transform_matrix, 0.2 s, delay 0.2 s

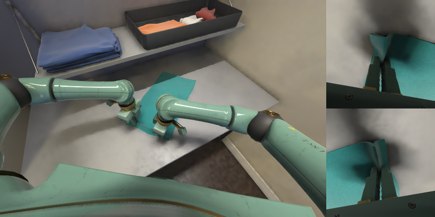R 355 53 25, -6 12 -99, -96 28 9, 5. L 390 193 25, -11 -9 -99, 96 -27 -9, 5. Base. Head 9 56. Camera 136 11 564, 55 8 -83, 15 -99 0
right matrix: -0.288 -0.956 -0.055 0.355 -0.952 0.279 0.125 0.053 -0.104 0.088 -0.991 0.025; gripper: 0.005
left matrix: 0.263 0.958 -0.114 0.390 0.958 -0.274 -0.085 0.193 -0.113 -0.087 -0.990 0.025; gripper: 0.005
base: 0.000 0.000 0.000
head: 0.150 0.979

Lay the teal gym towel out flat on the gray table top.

right matrix: -0.304 -0.928 -0.217 0.363 -0.947 0.269 0.176 0.051 -0.104 0.259 -0.960 0.038; gripper: 0.006
left matrix: 0.245 0.928 -0.282 0.399 0.964 -0.265 -0.036 0.191 -0.108 -0.263 -0.959 0.037; gripper: 0.006
head: 0.149 0.978
